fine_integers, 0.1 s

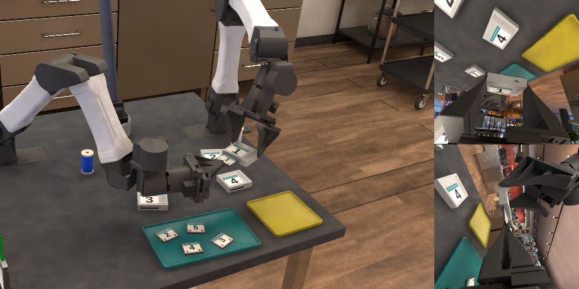R 397 125 122, 10 100 0, 0 0 100, 2. L 366 215 131, 22 -44 -87, 88 47 -1, 69. Camera 1405 -461 857, -75 43 -51, 44 89 11
39676,12543,12166,1024,21669,21755,209,36611,21539,13070,13831,23000,-3705,6911

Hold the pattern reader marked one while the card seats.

39447,12489,12186,794,21761,21795,0,36533,21433,13067,14235,22724,-3768,6448
